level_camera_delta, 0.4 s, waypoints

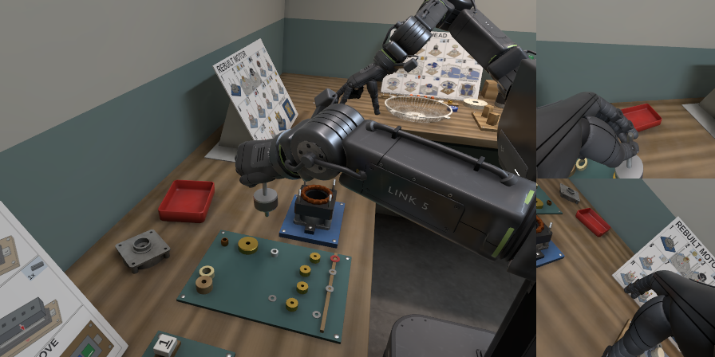R 231 309 864, 0 100 0, -99 0 10, 81, tips 13 -11 103, 20 88 105, 6 90 105, -8 34 56, -18 33 50. L -3 287 517, 10 71 70, 99 1 -15, 2, tips 13 -31 104, 20 -44 105, 5 -45 105, -9 -36 48, -18 -35 43. Base. Camera 482, 1 51 86, 100 -2 0

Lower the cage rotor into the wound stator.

R500500500500500500500i500501500m500500500r500500500l500500499 L575479570500501500498t501492497i500502499m500505498r500500500l500501501 B500500500
